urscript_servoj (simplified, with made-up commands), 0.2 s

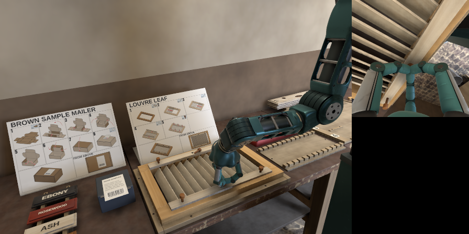R joints -94 4 87 -40 -86 -96, 127 337 860, 1 1 -100, -98 -20 -1, 0, tips 0 -9 136, 6 3 136, -7 4 137. Torso joints 824. Base. Camera -435 578 1369, 91 -15 -38, -19 -98 -8
servoj([-1.6431, 0.0766, 1.5113, -0.6981, -1.4958, -1.6814])
rq_move(255)
set_thumb([0.000, -0.009, 0.136])
set_index([0.006, 0.003, 0.136])
set_middle([-0.007, 0.004, 0.137])
set_torso([0.824])
set_base([0.000, 0.000, 0.0000])

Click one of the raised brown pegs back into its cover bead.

servoj([-1.6439, 0.0837, 1.4562, -0.6989, -1.4637, -1.6524])
set_thumb([0.000, 0.002, 0.130])
set_index([-0.008, -0.004, 0.126])
set_middle([0.007, -0.004, 0.126])
